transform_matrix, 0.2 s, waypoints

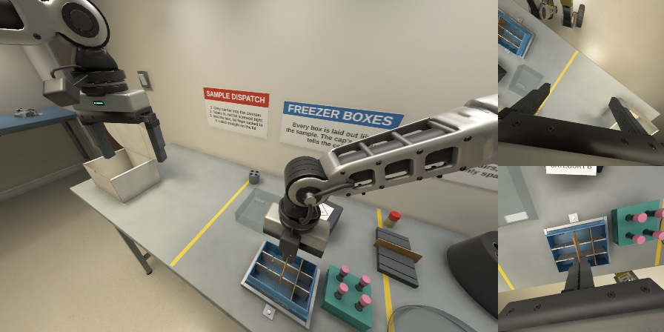R 336 -52 114, 0 -1 -100, -36 -93 1, 1. L 402 287 312, 0 0 -100, 0 100 0, 110. Base. Camera 128 11 480, 83 10 -55, 12 -99 0
right matrix: 0.933 -0.359 -0.001 0.336 -0.359 -0.933 -0.008 -0.052 0.002 0.008 -1.000 0.114; gripper: 0.001
left matrix: -1.000 0.000 0.002 0.402 0.000 1.000 -0.002 0.287 -0.002 -0.002 -1.000 0.312; gripper: 0.110
base: 0.000 0.000 0.000

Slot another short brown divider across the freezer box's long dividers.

right matrix: 0.925 -0.380 -0.001 0.335 -0.380 -0.925 -0.003 -0.048 0.001 0.003 -1.000 0.096; gripper: 0.000
